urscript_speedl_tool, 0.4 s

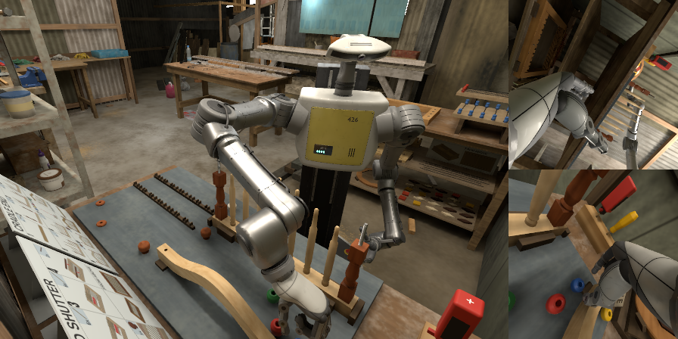R 107 561 320, -8 97 -21, 93 0 -37, 29, tips 13 19 134, 16 81 135, 7 47 80, -11 43 72. L 424 760 778, -61 -77 -20, 38 -50 78, 104, tips 9 10 133, 25 -112 135, 6 -113 135, -11 -113 131. Base. Camera 1395, 1 49 87, 100 -2 0

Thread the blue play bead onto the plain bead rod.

speedl(in_tool([0.003, 0.000, 0.013, 0.00, 0.00, 0.00]), a=5) # right
rq_move(185) # right
set_thumb([0.000, 0.000, 0.000]) # right
set_index([0.000, 0.000, 0.000]) # right
set_middle([0.000, 0.000, 0.000]) # right
set_ring([0.000, 0.003, 0.000]) # right
speedl(in_tool([0.000, 0.000, 0.000, 0.00, 0.00, 0.00]), a=5) # left
rq_move(0) # left
set_thumb([0.000, 0.000, 0.000]) # left
set_index([0.000, 0.000, 0.000]) # left
set_middle([0.000, 0.000, 0.000]) # left
set_ring([0.000, 0.000, 0.000]) # left
set_base([0.000, 0.000, 0.000])
